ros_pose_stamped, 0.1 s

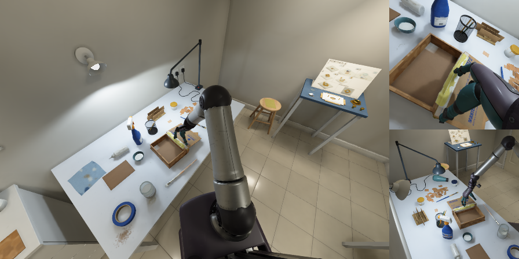R 576 121 95, -28 5 -96, 79 58 -20, 96, tips 15 -13 123, 24 105 124, 7 106 126, -10 40 66, -22 39 59. Base. Camera 19 138 849, 64 -14 -76, -21 -98 0
pose: {position: {x: 0.5759, y: 0.1206, z: 0.0947}, orientation: {x: -0.457, y: -0.877, z: 0.043, w: 0.139}}
gripper: {position: 0.0960}
thumb: {thumb_x: 0.0148, thumb_y: -0.0126, thumb_z: 0.1229}
index: {index_x: 0.0238, index_y: 0.1054, index_z: 0.1244}
middle: {middle_x: 0.0066, middle_y: 0.1064, middle_z: 0.1257}
ring: {ring_x: -0.0096, ring_y: 0.0399, ring_z: 0.0658}
little: {little_x: -0.0215, little_y: 0.0390, little_z: 0.0595}
base: {forward: 0.0000, left: 0.0000, turn_left: 0.000}

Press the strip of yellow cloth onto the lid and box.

pose: {position: {x: 0.5838, y: 0.1249, z: 0.0869}, orientation: {x: -0.457, y: -0.878, z: 0.043, w: 0.140}}
thumb: {thumb_x: 0.0148, thumb_y: -0.0126, thumb_z: 0.1231}
index: {index_x: 0.0238, index_y: 0.1058, index_z: 0.1245}
middle: {middle_x: 0.0066, middle_y: 0.1062, middle_z: 0.1258}
ring: {ring_x: -0.0096, ring_y: 0.0401, ring_z: 0.0658}
little: {little_x: -0.0214, little_y: 0.0390, little_z: 0.0596}
